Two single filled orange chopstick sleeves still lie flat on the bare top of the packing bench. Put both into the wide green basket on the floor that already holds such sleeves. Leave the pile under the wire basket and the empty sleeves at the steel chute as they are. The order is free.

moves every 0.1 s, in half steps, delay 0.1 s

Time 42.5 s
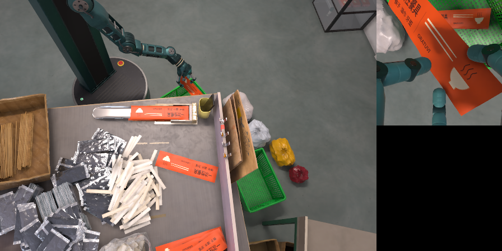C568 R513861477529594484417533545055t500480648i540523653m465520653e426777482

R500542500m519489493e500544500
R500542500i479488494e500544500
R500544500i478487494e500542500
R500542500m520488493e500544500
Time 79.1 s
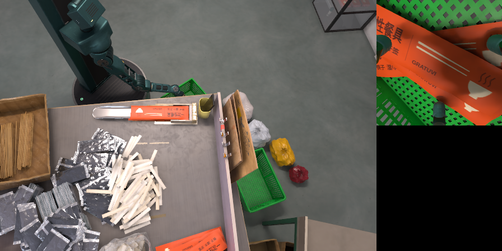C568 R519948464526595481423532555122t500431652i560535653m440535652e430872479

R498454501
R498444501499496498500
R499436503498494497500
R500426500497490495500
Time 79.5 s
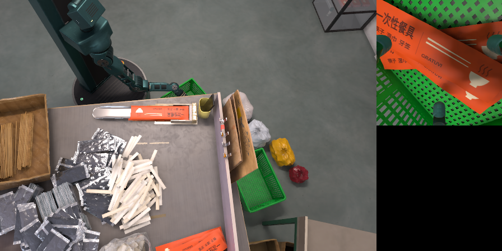C568 R519938465528594481423534554122t500431652i560535653m440535652e425874478

R499416503496486493500
R499408503494484490500
R498408504493480488500
R499416503493478488500
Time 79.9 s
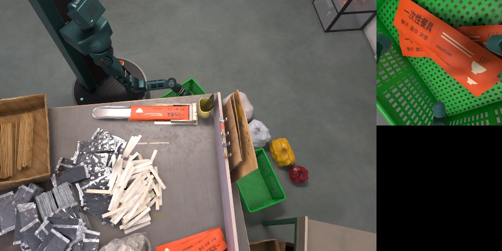C568 R519921465534592481420539545122t500431652i560535653m440535652e419876478

R499428503494478490500
R499442503494482490500
R499454503497484490500
R498474501499490494500
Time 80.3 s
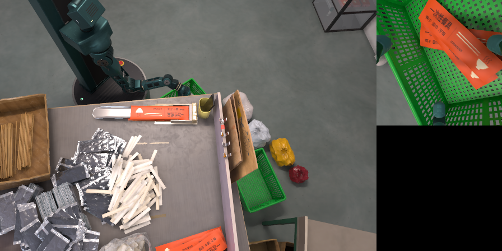C568 R519906466545588483418548531122t500431652i560535653m440535652e414878477

hold
hold
hold
hold
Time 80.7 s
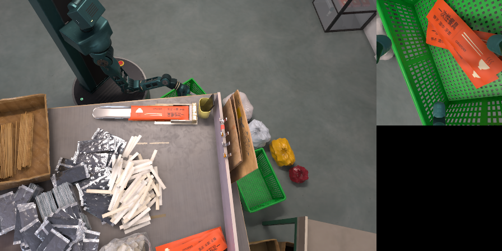C568 R518902466548587484418550527122t500431652i560535653m440535652e413878476

hold
hold
hold
hold
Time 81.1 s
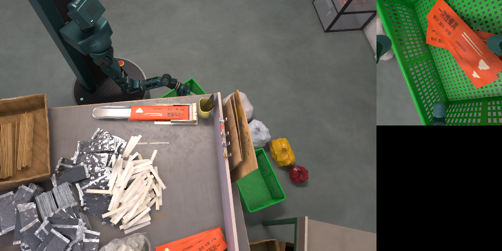C568 R519902466548586484418550527122t500431652i560535653m440535652e413878476

hold
hold
hold
hold
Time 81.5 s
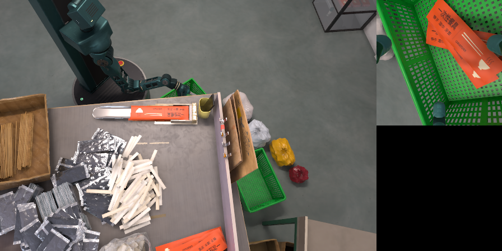C568 R519902466548586484418550527122t500431652i560535653m440535652e413878476

done
